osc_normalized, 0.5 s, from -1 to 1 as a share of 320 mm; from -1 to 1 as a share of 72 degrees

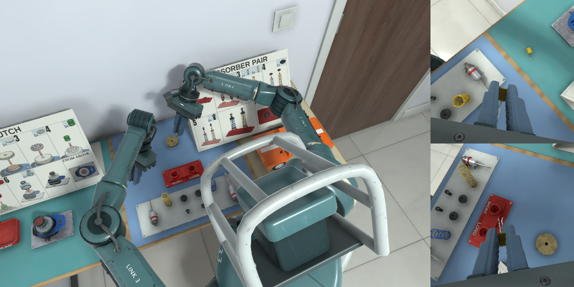R 530 -186 981, -4 57 -82, 100 9 1, 11. L 507 36 991, -6 50 -87, 99 10 -1, 11. Base. Camera 21 154 1832, 37 -38 -85, -76 -65 -5

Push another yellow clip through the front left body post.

[0.000, 0.000, 0.000, 0.000, 0.000, 0.000, 1.00, 0.000, 0.000, 0.000, 0.000, 0.000, 0.000, 1.00, -0.168, -0.218, -0.226]
